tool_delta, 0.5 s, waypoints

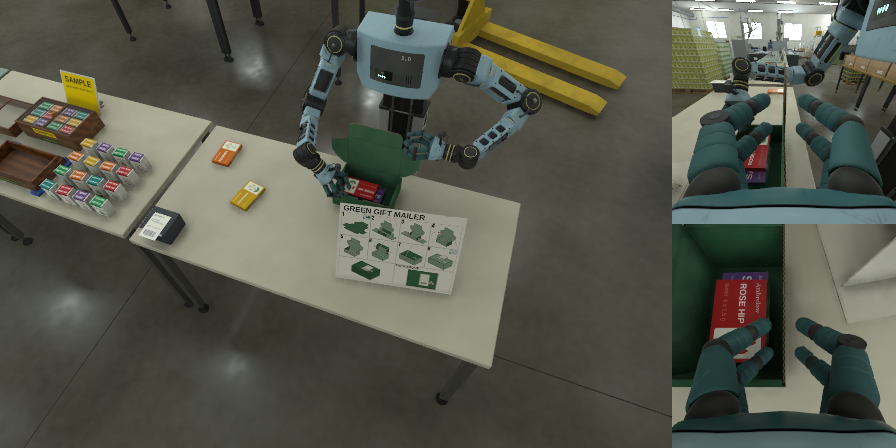R -27 1287 1022, 62 74 -24, -36 0 -93, 24, tips 18 -21 130, 19 20 131, -19 20 130, -19 -21 130. L 217 1108 1098, -93 0 37, 37 -1 93, 27, tips 19 21 131, 19 -22 131, -19 -22 131, -19 22 131. Base. Camera 2190, -4 83 56, 100 4 0

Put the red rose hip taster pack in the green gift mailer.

R500499557500500500490t500505500i500493499m500492499r500507499 L500499565500500501484t500491500i500508500m500508500r500491500 B500500500
